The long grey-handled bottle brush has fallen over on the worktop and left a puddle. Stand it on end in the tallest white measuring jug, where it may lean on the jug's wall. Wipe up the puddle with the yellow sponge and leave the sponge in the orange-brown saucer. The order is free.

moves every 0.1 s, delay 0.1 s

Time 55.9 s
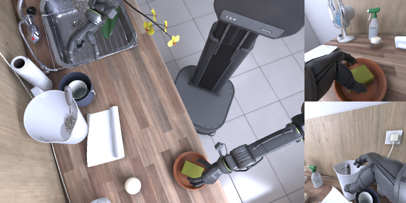C572 R448670344507565424408474470060t513503604i520575605m506575605r491534555l482532550e480632457 L544744263447582523546505589068t512501605i520421605m505420605r492467555l483467550e642688308

L542464519
L547467523
L548469525500500500500e555480508
L546469526500500499500e552477509
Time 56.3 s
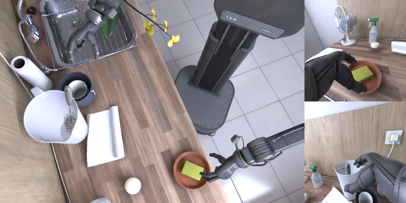C572 R448670344507565424408474470060t513503604i520575605m506575605r491534555l482532550e480632457 L558730269446581523546506589068t512501605i520421605m505420605r492467555l483467550e663684310

L540473523
L532479520
L520487513
hold
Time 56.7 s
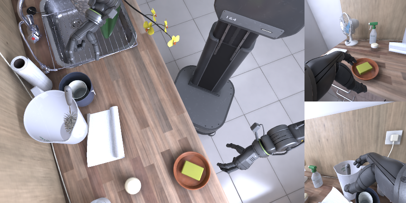C572 R448670344507565424408474470060t513503604i520575605m506575605r491534555l482532550e480633456 L569722276447582522545506589068t512501605i520421605m505420605r492467555l483467550e673678313

L504498503500500500500
hold
hold
hold
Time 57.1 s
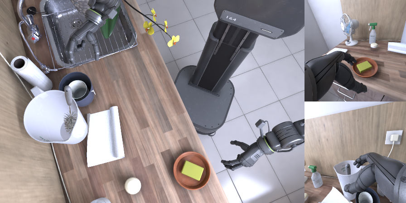C572 R448670344507565424408474470060t513503604i520575605m506575605r491534555l482532550e480633456 L571721277447582522545505589068t512501605i520421605m505420605r492467555l483467550e676677314

hold
hold
hold
hold
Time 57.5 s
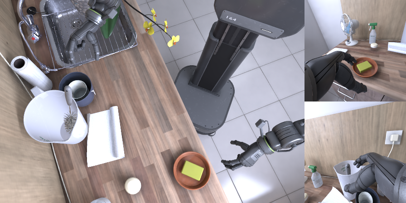C572 R448670344507565424408474470060t513503604i520575605m506575605r491534555l482532550e480633456 L571721277447582522545505589068t512501605i520421605m505420605r492467555l483467550e676677314

hold
hold
hold
hold
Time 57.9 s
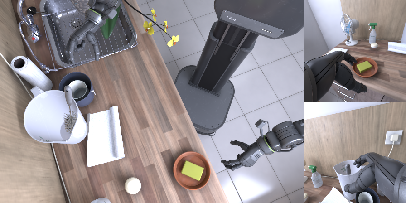C572 R448670344507565424408474470060t513503604i520575605m506575605r491534555l482532550e480633456 L571721277447582522545505589068t512501605i520421605m505420605r492467555l483467550e676677314

hold
hold
hold
hold
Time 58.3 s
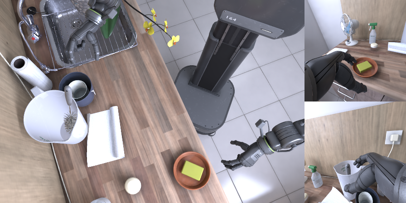C572 R448670344507565424408474470060t513503604i520575605m506575605r491534555l482532550e480633456 L571721277447582522545505589068t512501605i520421605m505420605r492467555l483467550e676677314

hold
hold
hold
hold
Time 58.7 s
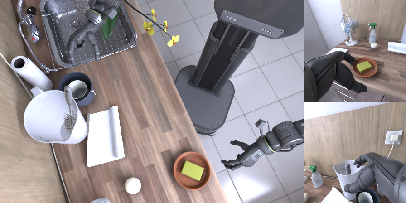C572 R448670344507565424408474470060t513503604i520575605m506575605r491534555l482532550e480633456 L571721277447582522545505589068t512501605i520421605m505420605r492467555l483467550e676677314

done
